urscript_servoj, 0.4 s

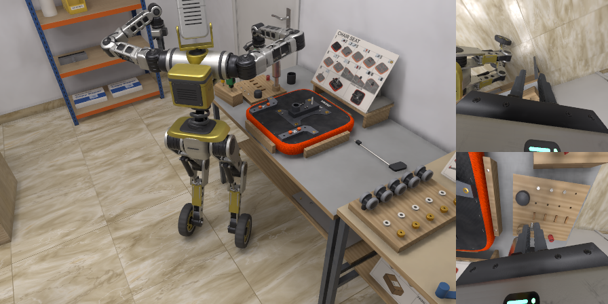R joints 99 39 -101 96 -84 84 80, 472 -172 195, 1 0 -100, 42 91 0, 10. L joints 99 78 -69 121 108 -114 -33, 317 332 332, 0 0 -100, 98 18 0, 26. Torso joints 392. Base. Camera -1406 -651 1127, 73 28 -62, 30 -95 -7
servoj([1.7241, 0.6893, -1.7546, 1.6671, -1.4657, 1.4699, 1.3925]) # right
rq_move(233) # right
servoj([1.7324, 1.3648, -1.2014, 2.1133, 1.8915, -1.9979, -0.5696]) # left
rq_move(195) # left
set_torso([0.392])
set_base([0.000, 0.000, 0.0000])

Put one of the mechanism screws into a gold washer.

servoj([1.7671, 0.9915, -1.7960, 1.8302, -1.4851, 1.4857, 1.2535]) # right
rq_move(255) # right
servoj([1.7320, 1.3652, -1.2019, 2.1150, 1.8903, -1.9973, -0.5691]) # left
set_base([0.000, 0.000, 0.0001])
